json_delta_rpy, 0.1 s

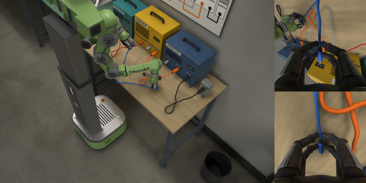R 321 -383 836, 0 -1 -100, 85 53 -1, 2, tips 18 -9 147, 18 10 147, -18 14 145, -18 -12 146. L 324 -116 1072, 31 -40 -86, 7 92 -39, 3, tips 18 8 148, 18 -11 146, -18 -13 146, -18 13 146. Base. Camera -553 -1129 2337, 40 43 -81, 74 -67 1

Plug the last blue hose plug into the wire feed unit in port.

{"right": {"position": {"x": 0.5, "y": 0.1, "z": 18.0}, "rotation": {"roll": 0.2, "pitch": 0.2, "yaw": 0.3}, "grip": 0.00}, "left": {"position": {"x": 2.9, "y": 8.1, "z": -2.6}, "rotation": {"roll": 0.6, "pitch": -0.3, "yaw": 0.0}, "grip": 0.00}}
